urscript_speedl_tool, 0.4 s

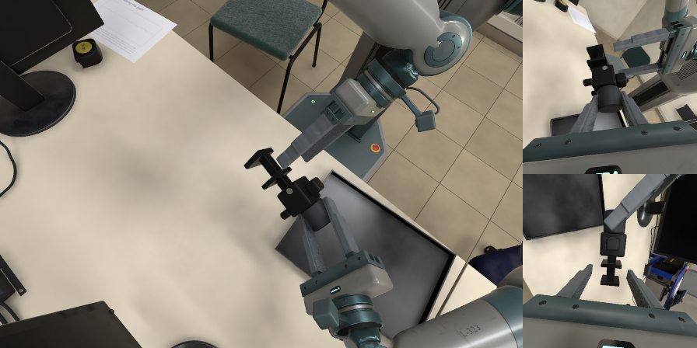R 88 433 196, -58 75 -33, -61 -66 -43, 82. L 130 473 95, -9 45 89, 61 -68 41, 51. Camera 633, 4 94 35, 100 -4 0

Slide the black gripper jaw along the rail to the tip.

speedl(in_tool([0.003, -0.001, 0.007, -0.07, 0.03, -0.08]), a=5) # right
rq_move(92) # right
speedl(in_tool([0.000, 0.001, -0.001, 0.00, 0.00, 0.00]), a=5) # left
rq_move(173) # left
